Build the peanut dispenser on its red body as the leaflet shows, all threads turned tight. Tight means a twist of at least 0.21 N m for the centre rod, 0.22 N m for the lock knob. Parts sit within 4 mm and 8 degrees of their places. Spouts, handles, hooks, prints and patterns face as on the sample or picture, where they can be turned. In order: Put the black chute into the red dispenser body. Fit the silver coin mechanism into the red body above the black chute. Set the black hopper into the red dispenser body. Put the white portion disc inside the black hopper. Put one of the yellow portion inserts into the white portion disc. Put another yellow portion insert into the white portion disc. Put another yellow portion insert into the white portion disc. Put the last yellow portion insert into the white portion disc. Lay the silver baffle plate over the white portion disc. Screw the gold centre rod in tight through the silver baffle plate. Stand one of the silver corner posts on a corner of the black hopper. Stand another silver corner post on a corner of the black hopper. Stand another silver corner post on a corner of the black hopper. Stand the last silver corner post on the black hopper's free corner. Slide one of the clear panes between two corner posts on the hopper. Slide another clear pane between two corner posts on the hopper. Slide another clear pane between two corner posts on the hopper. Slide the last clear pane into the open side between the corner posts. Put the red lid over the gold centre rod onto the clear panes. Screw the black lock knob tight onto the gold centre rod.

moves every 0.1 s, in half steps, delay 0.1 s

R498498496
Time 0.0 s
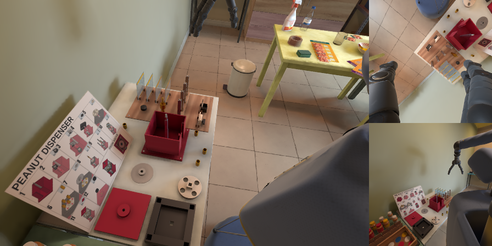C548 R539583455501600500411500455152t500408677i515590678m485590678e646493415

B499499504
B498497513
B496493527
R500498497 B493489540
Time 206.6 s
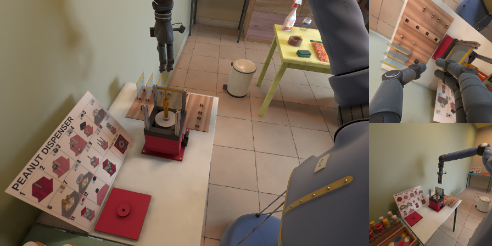C548 R489619444501600495533495406020t500478677i515521678m485521678e602516452

R475528593504438501500e459534509
R477554585504436501500e457548520
R479572570504436501500e459562533
R484586559504440501500e462568539
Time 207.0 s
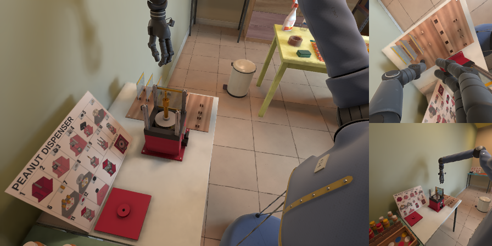C548 R483629466502600497575496434020t500478677i515521678m485521678e593525455

R487592550503442500500e465568536
R489592544503442500500e465572536
R489586539503448500500e469576537
R490570529501464501500e476562529
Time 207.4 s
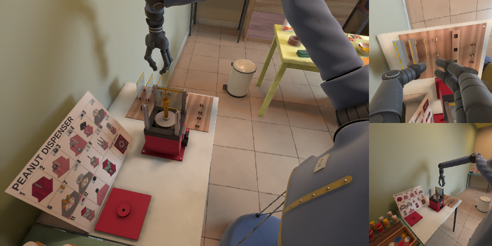C548 R480647476504600498594496467020t500478677i515521678m485521678e588535461

R495556517501478501500
R499540504
R500526497
R500512497
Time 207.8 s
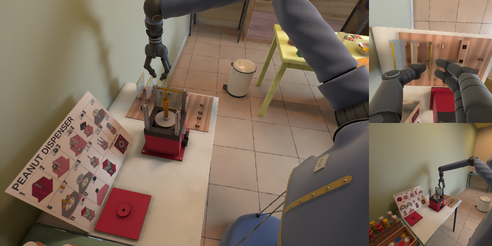C548 R479659479503600499598496480020t500478677i515521678m485521678e585544465

hold
R501498499500498500500
hold
hold
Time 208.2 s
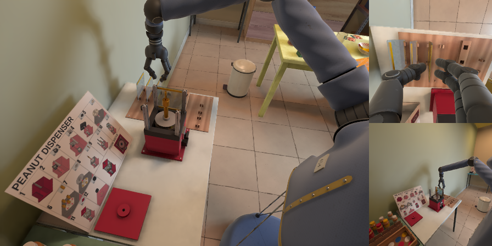C548 R479660479503600499598496481020t500478677i515521678m485521678e585545466

R498512496t500504500i500496500m500495500e492528512
R498526496t500505500i500495500m500494500e491544522
R499532499t500505500e489542517
R499524499t500505500i500495500m500494500
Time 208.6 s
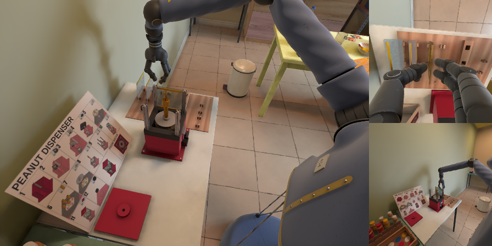C548 R479664479503600499598496481012t500482677i515517678m485516678e584549468

R501510496t500505500i500495500m500494500
Rt500505500i500495500m500494500
Rt500505500i500495500m500494500
R500498497t500505500i500495500
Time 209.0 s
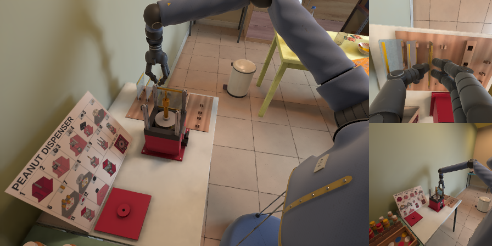C548 R479667479503600499598496481002t500487677i515512678m485511679e584552469

Rt500501500i500498500m500498499
Rt500503498i500498499m500496498
Rt500506497i500496498m500494497
Rt500509496i500495497m500493497
R501494499
R501482499i500495498m500493497
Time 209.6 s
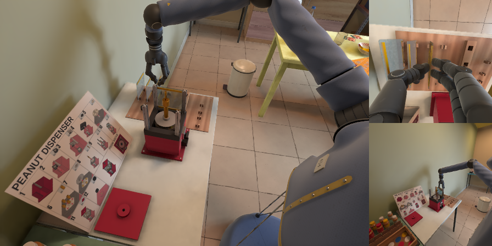C548 R479667479503600499598496481000t500488677i515510678m485509679e584552469

R501464496
R501446487
R500430476
R501420460
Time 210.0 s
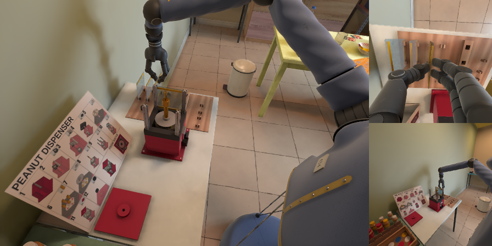C548 R479659478503600499598497481000t500489677i515510678m485509678e585547467

R500412449499502499500
R499406442
R500408441497500497500e494452459
R500408438e495436444
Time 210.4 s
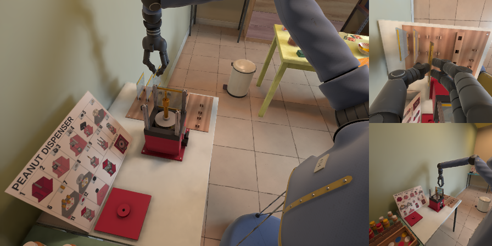C548 R478643469503600499598497480000t500489677i515510678m485509678e586540463

R501408439497500497500e496438442
R501410436e496448445
R500414435497500500500e497442438
R501416433496500499500e496446436
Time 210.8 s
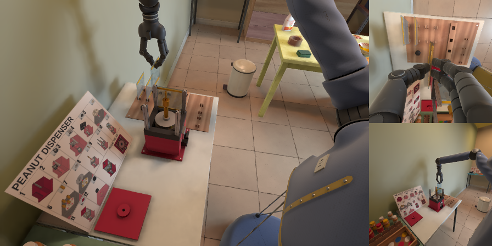C548 R478624456504600497598495480000t500489677i515510678m485509678e587526451

R500414429e494448432
R500416429e495448428
R499420426499500499500e494456432
R501424422497502497500e493464437
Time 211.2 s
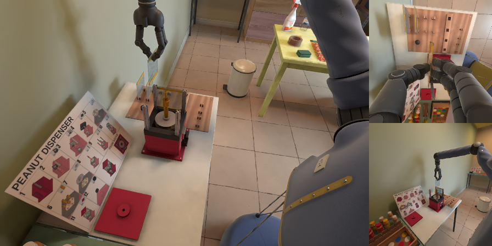C548 R478606442505600495598494481000t500489677i515510678m485509678e588513437

R500432416e495460431
R500448408496500499500e499466439
R500462400e495480458
R500482405
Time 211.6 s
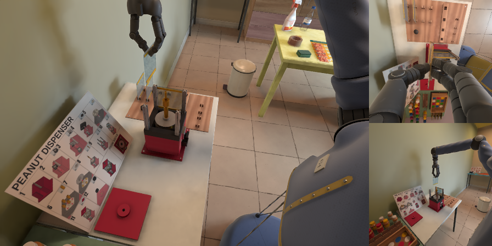C548 R478592424506600493598493480000t500489677i515510678m485509678e589503423

R499498418499500499500
R500514443
R501524466497500500500
R502526486
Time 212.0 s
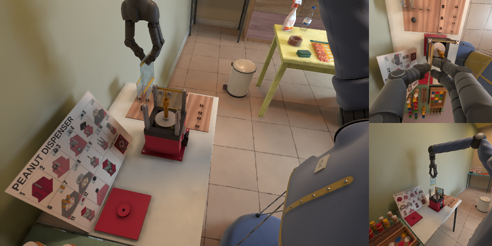C548 R478592408506600493598492480000t500489677i515510678m485509678e588502420

R503522497
R503512497
R501502496
hold
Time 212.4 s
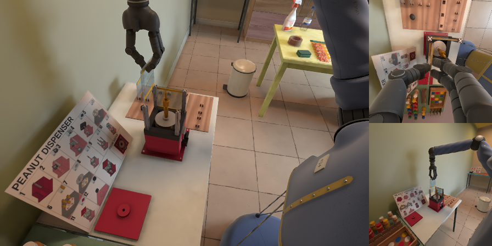C548 R478597406506599492598492480000t500489677i515510678m485509678e587505424

hold
hold
hold
hold
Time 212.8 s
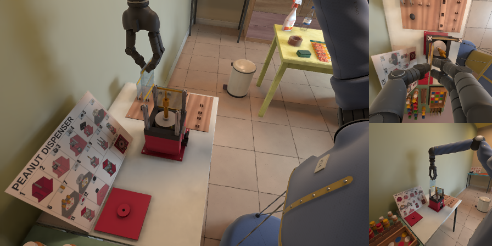C548 R478597406506599492598492480000t500489677i515510678m485509678e587505424

hold
R503500497501498501500
R503502500503494503500
R504504501503494503500
R503506500501496501500
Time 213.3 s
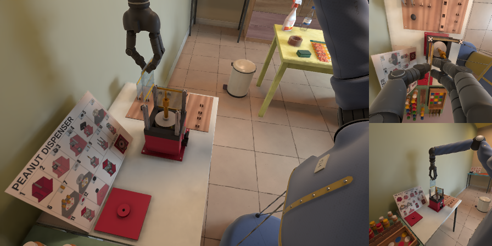C548 R478598407505600493598494483000t500489677i515510678m485509678e588505425

R503506500
R501506501
R501506499
R503506497
